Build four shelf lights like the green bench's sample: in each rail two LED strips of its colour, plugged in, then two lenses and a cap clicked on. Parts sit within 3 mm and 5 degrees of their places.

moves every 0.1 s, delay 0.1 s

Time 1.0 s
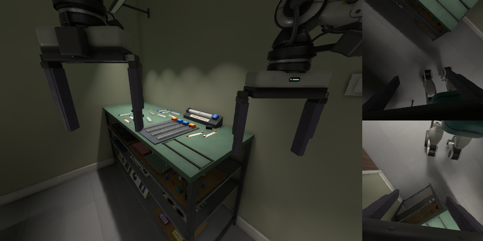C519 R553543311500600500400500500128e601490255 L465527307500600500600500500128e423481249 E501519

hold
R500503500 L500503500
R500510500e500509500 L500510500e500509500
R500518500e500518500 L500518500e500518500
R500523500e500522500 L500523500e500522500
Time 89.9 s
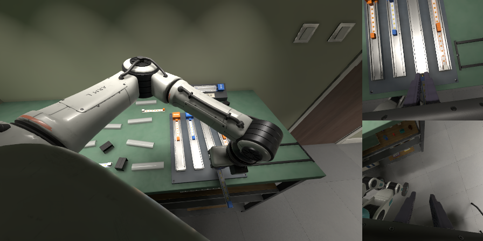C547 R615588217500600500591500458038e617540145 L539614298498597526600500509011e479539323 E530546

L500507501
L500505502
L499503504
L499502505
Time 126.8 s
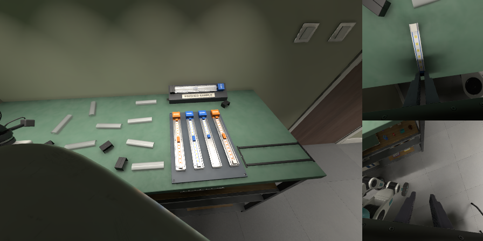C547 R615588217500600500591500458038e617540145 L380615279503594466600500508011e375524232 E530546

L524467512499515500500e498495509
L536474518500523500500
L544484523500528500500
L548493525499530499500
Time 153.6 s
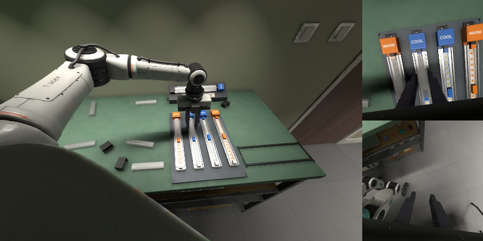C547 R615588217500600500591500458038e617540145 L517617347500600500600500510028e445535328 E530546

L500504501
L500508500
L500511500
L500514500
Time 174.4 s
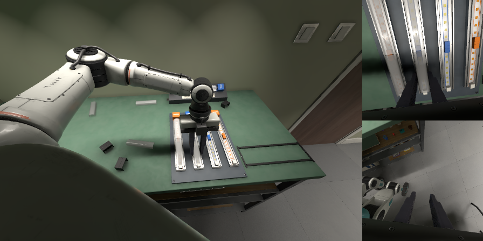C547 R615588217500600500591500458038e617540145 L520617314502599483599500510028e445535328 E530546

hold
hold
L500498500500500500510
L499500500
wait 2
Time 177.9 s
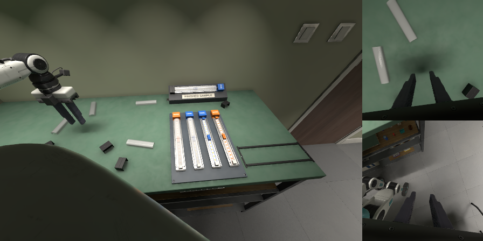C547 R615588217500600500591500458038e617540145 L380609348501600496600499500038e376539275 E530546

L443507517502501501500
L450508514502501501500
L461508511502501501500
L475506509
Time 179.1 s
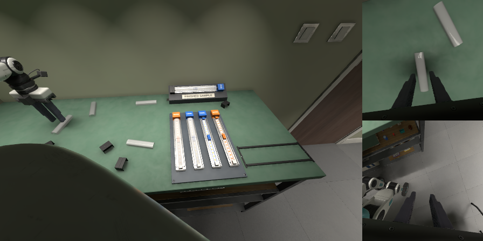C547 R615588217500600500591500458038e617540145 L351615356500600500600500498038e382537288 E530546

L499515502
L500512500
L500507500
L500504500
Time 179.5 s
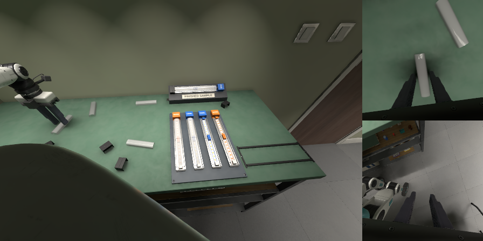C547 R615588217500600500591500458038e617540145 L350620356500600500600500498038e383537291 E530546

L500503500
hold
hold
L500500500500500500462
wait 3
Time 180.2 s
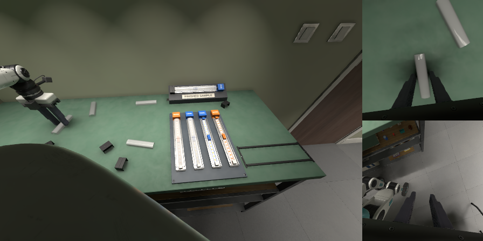C547 R615588217500600500591500458038e617540145 L350621356500600500600500497038e384537291 E530546

hold
hold
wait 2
L500492500
L502484500
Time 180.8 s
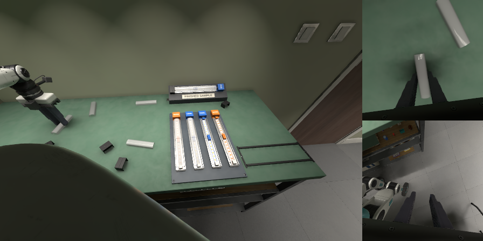C547 R615588217500600500591500458038e617540145 L350621356500600500600500497028e384537291 E530546

L511476499
L523471499500499499500
Re499500500 L537474499500498499500e490505481
L550483498500497500500
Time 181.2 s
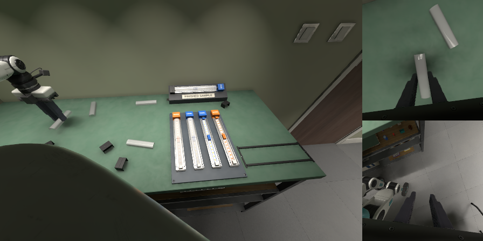C547 R615588217500600500591500458038e617540145 L355612356500600500600500498028e381537286 E530546

L557492498499497500500
L560498498499497499500
L561500498499497499500
L561501498499497499500
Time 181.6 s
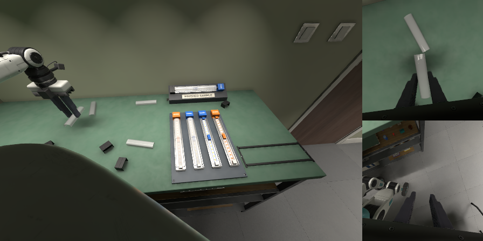C547 R615588217500600500591500458038e617540145 L378606356499600501600501503028e378538280 E530546

L561501498499497499500
L561501498500497499500
L561501498500497499500
L561501498500497498500
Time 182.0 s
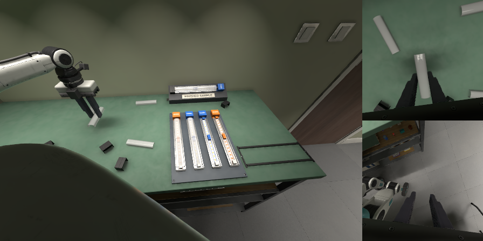C547 R615588217500600500591500458038e617540145 L405606356499600500600501507028e380537285 E530546

L561500498500497499500
L560500498499497499500
L559500498499496499500e521494529
Re501501501 L559500498500496499500e524492529
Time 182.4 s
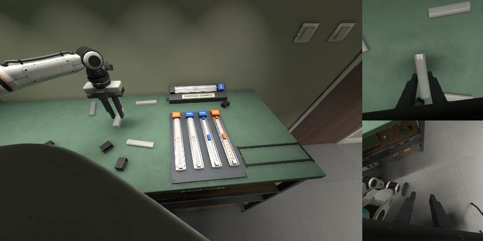C547 R615588217500600500591500458038e617540145 L432607355499600500599501512028e386535295 E530546

L560500498500497500500e527492530
L560499499500497500500e531493530
L560500498500497499500e536493530
L559501499500497499500
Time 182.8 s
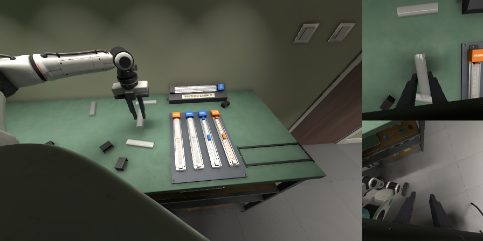C547 R615588217500600500591500458038e617540145 L458607354499600500599501517028e399532309 E530546

L559501498500497499500
L560502498500497499500
L560503499501497499500
L557505499501497500500e549498517
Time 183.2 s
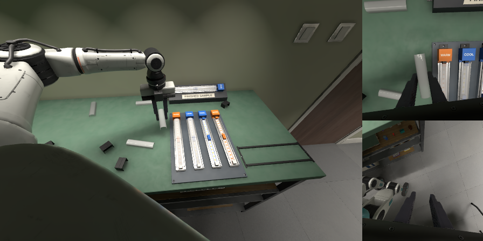C547 R615588217500600500591500458038e617540145 L484607354500600499598500522028e418531321 E530546

L549505499501497500500
L539505499500498499500
L526504499
L515503500500499499500
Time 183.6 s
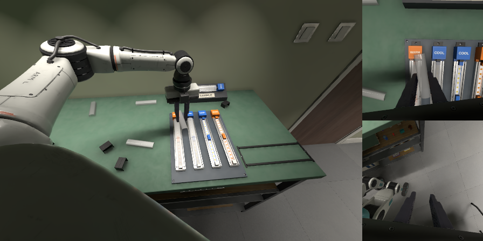C547 R615588217500600500591500458038e617540145 L506609353499600500597501526028e437531327 E530546

L507501500
hold
hold
hold
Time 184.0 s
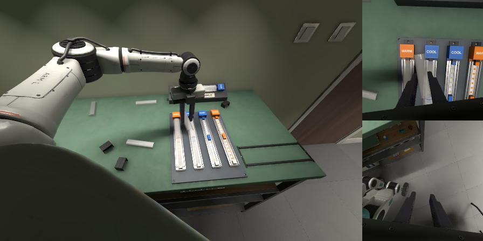C547 R615588217500600500591500458038e617540145 L510610353500600500596500527028e440531328 E530546

hold
B500500499
B500500489
B500500472
L501500500 B500500456
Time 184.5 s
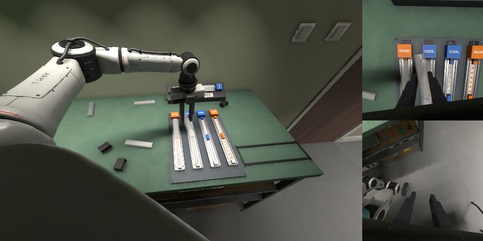C547 R615588217500600500591500458038e618540146 L510610353500600500596500527028e439531327 E530546

B500500450
R500500499 L501500500 B500500455
L500500500 B500500469
B500500487
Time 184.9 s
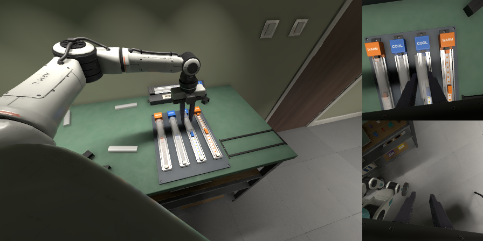C547 R615588217500600500591500458038e617540146 L510610353500600500596500527028e439531327 E530546

R500500502 L498500500
hold
R500500500
hold
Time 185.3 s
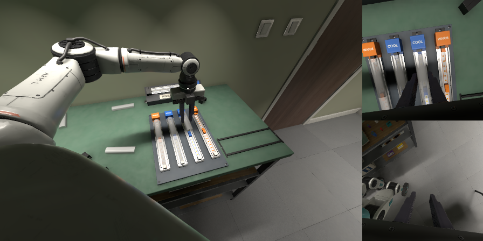C547 R615588217500600500591500458038e617540145 L510610353500600500596500527028e440531328 E530546

hold
hold
L501508501
L501515501
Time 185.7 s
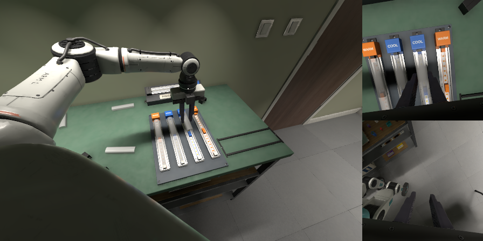C547 R615588217500600500591500458038e617540145 L510610353500600500596500527028e440531328 E530546

L501515500
L500510500
L500506500
L500504500
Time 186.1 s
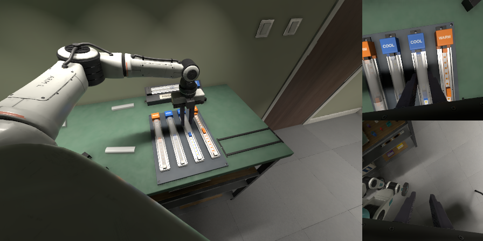C547 R615588217500600500591500458038e617540145 L510616353500600500596500527028e441534328 E530546

L498503500
L497503500
L496503500
L495503500
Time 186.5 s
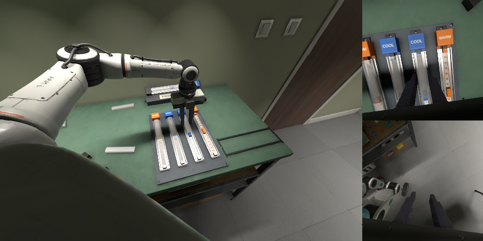C547 R615588217500600500591500458038e617540145 L510616353501600500596499527028e440534328 E530546

L497503503
L499503505
L499504504
L500504501
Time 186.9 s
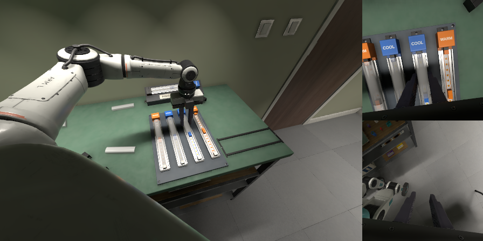C547 R615588217500600500591500458038e617540145 L510617354500600500596500527028e440535328 E530546

L500508501
L500511500
L499514500
L499516500
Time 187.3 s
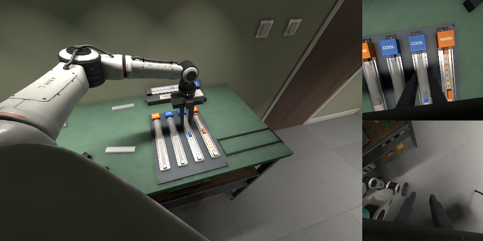C546 R615588218500600500591500458038e617540145 L510617355500600500596500527028e441535329 E530546

L499516500
hold
L499510500
L499504500
L500500500
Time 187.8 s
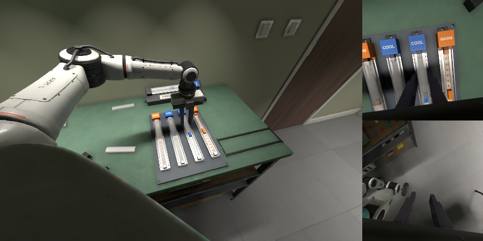C546 R615588218500600500591500458038e617540145 L510617355500600500596500527028e441535329 E530546

L500497500
L500496500
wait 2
L500498500500500500510
L500500500
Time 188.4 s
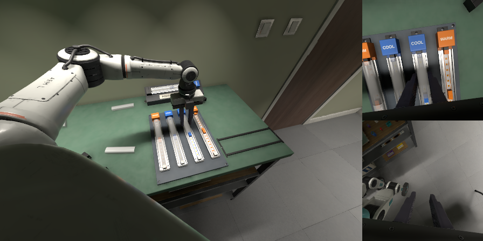C547 R615588217500600500591500458038e617540145 L510617354500600500596500527028e440535328 E530546

hold
hold
hold
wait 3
L499493500500501500500
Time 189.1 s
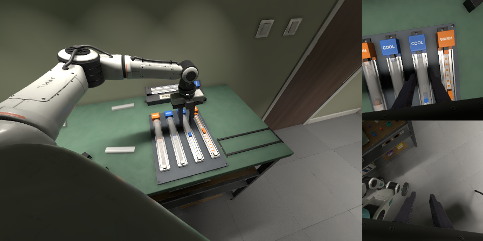C547 R615588217500600500591500458038e617540145 L510617354500600500596500527038e440535328 E530546

L494485502500503500500e494491499
L479481509500510500500e482488497
L463483515500518500500
L452489520499523500500
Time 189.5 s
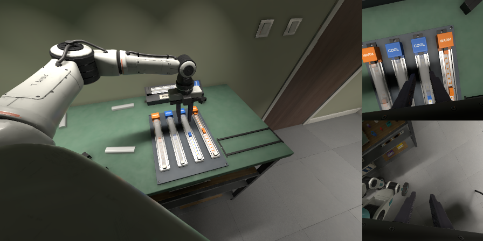C547 R615588217500600500591500458038e617540145 L506612356500600501598500520038e437532327 E530546

L447495522499525500500
L446498523500526501500
L446500523501527501500e470500488
L446501523500527500500e473500488
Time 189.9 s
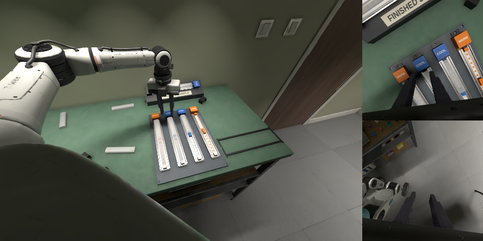C547 R615588217500600500591500458038e617540145 L483609365500600500599500483038e421532323 E530546

L446500523500527500500e477502489
L446500523500527501500e482500490
L446500523501527501500
L446501524501526500500
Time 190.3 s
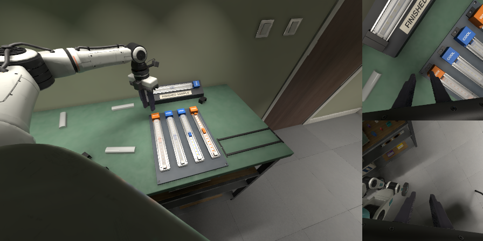C547 R615588217500600500591500458038e617540145 L459608375501600499584499446038e411532318 E530546

L446503523500526500500
L446506523500527501500
L448507522501526501500
L456508519501522501500
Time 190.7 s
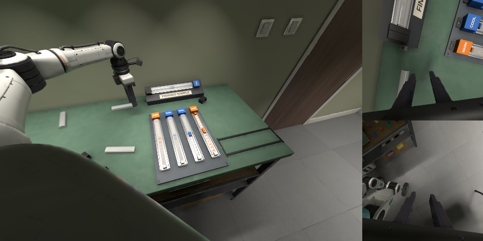C547 R615587217500600500591500458038e617540145 L435609385501600499556499417038e407534316 E530546

L465508515501518501500
L477506511501513501500e507501505
L487503507501507501500e505499503
L495501503
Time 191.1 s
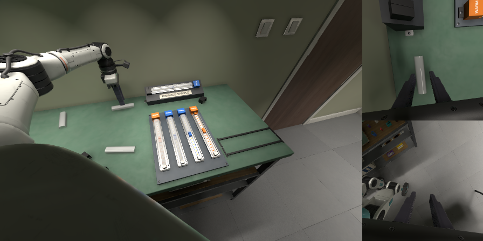C547 R615588217500600500591500458038e617540145 L419613391501600499532499405038e410536317 E530546

L498501500500501500500
hold
hold
hold
